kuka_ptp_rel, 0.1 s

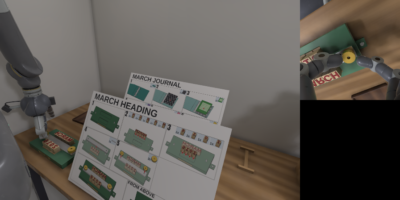R joints -69 44 -7 115 8 24 -27, 275 423 843, 0 0 -100, 31 95 0, 25, tips 0 -26 158, 30 122 159, 0 23 160, -30 125 157. Torso joints 838. Base. Camera 159 -292 1265, 67 62 -42, 69 -73 2

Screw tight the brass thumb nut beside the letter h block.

PTP_REL {A1 1.82, A2 -0.18, A3 2.30, A4 0.06, A5 -4.73, A6 -0.10, A7 -7.00}
